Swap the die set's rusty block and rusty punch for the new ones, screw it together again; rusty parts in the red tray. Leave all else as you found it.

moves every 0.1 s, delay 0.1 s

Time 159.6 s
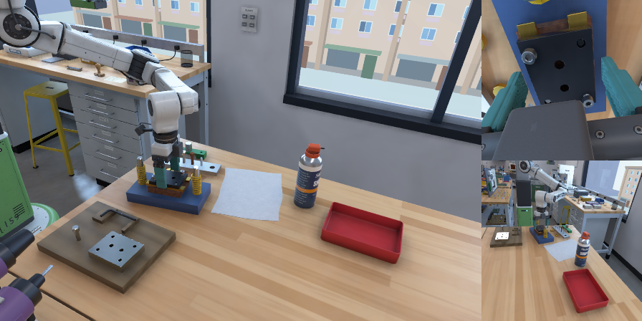C532 R450653466500600500476500403088e418590542

hold
R500500500500500500475
hold
hold
R499499500
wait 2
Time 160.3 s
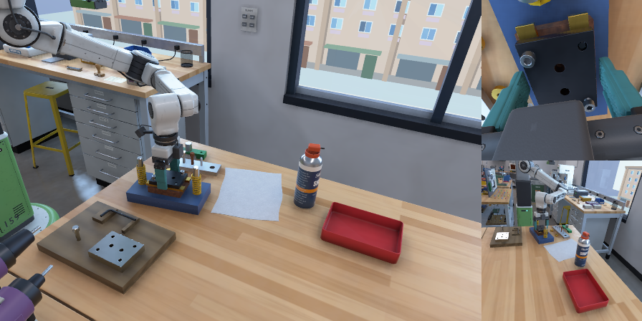C532 R450654467500600500477500403078e418590542

hold
hold
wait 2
R500489500
R500478500
R501470499
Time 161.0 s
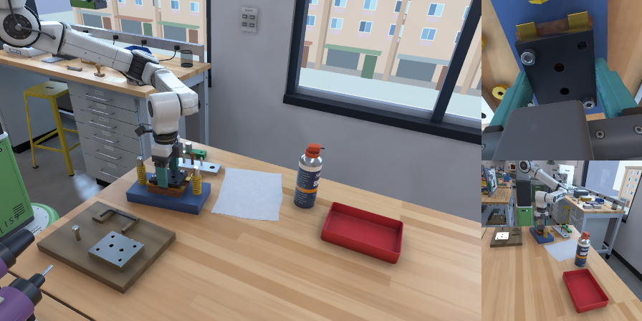C532 R450652467500600500477500403072e418590542

R501466498e507483502
R504464495e511479498
R509462490e514479492
R517459482e519478482
R524458474e523475473
